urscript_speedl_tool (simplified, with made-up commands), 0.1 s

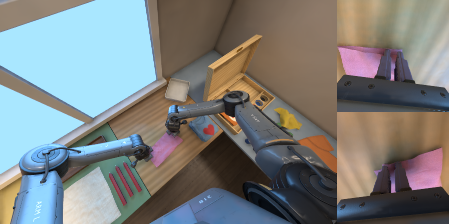R 31 831 191, 0 100 0, 61 0 -79, 14. L -139 829 42, 0 100 0, -61 0 79, 13. Base. Head -25 67. Camera 845, 0 92 40, 100 0 0

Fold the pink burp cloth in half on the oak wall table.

right: speedl(in_tool([0.002, 0.000, -0.041, 0.00, 0.00, 0.00]), a=5)
right: rq_move(216)
left: speedl(in_tool([0.004, 0.003, -0.049, 0.00, 0.00, 0.00]), a=5)
left: rq_move(219)
set_base([0.000, 0.000, 0.00])
set_head([0.00, 0.00])
